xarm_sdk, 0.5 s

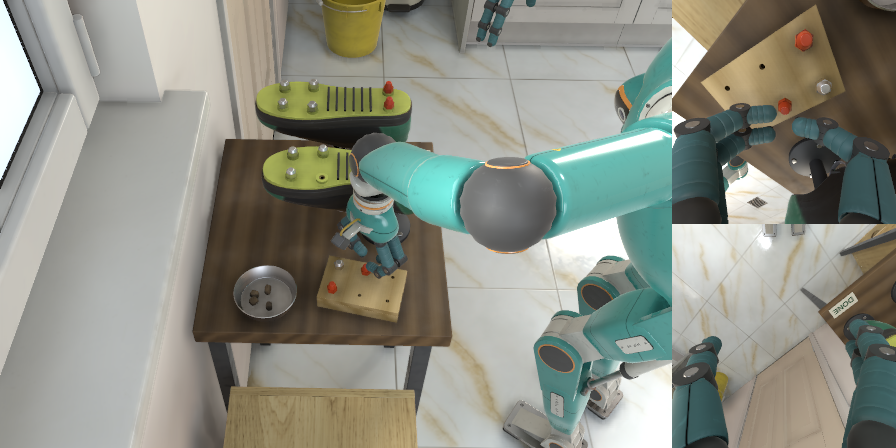R 420 -16 260, 0 0 -100, 0 100 0, 126, tips 0 -75 146, 12 74 147, -12 74 147. L 359 443 58, 0 0 -100, 100 -9 0, 14, tips 0 16 130, 12 -15 131, -12 -15 131. Base. Camera -38 994 971, 41 -48 -77, -76 -65 1
right.set_servo_cartesian([420.3, -16.5, 259.9, 180.0, -0.2, 179.9])
right.set_gripper_position(850)
right.move_thumb(0.0, -74.9, 145.6)
right.move_index(11.5, 73.6, 146.7)
right.move_middle(-11.5, 73.6, 146.7)
left.set_servo_cartesian([358.9, 443.4, 57.9, -180.0, -0.1, 85.1])
left.set_gripper_position(94)
left.move_thumb(0.0, 16.1, 129.7)
left.move_index(11.5, -14.7, 130.5)
left.move_middle(-11.5, -15.2, 130.8)
base.move(0.0, 0.0, 0.0)

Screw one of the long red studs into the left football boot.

right.set_servo_cartesian([420.2, -16.5, 259.9, 180.0, -0.2, 179.9])
left.set_servo_cartesian([359.5, 444.7, 49.1, -179.9, 0.0, 87.3])
left.set_gripper_position(96)
left.move_thumb(0.0, 16.8, 129.8)
left.move_index(11.5, -14.8, 130.4)
left.move_middle(-11.5, -15.1, 130.9)
base.move(-0.1, 0.0, 0.0)
